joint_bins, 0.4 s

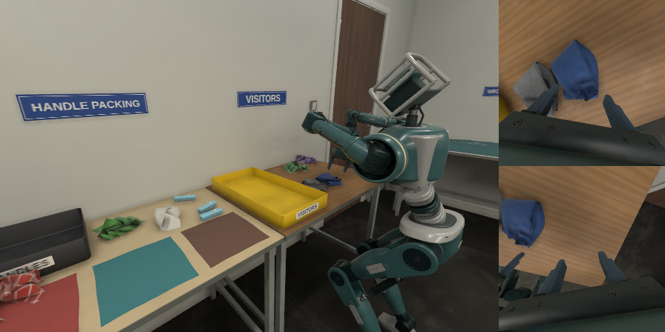R joints 99 59 -81 109 -80 103 21, 420 -269 952, 1 0 -100, 51 -86 0, 61. L joints 111 -1 -104 105 -89 76 62, 370 -76 876, 29 2 -96, -64 -74 -20, 82. Torso joints 282. Base. Camera -289 1059 1287, 76 -58 -30, -61 -79 -2

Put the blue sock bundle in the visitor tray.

128 128 128 128 128 128 128 140 125 134 127 126 122 121 170 223 128 128 128 128
